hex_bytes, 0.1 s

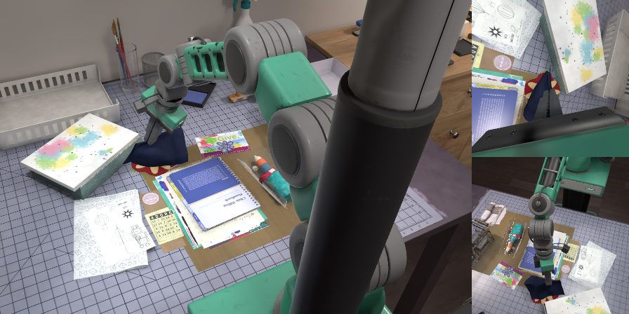R -190 766 940, -34 92 22, -77 -40 50, 2. Camera 1624, 3 66 75, 100 -4 0

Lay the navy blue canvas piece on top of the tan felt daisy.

80684B7FE78C8007F4FFF
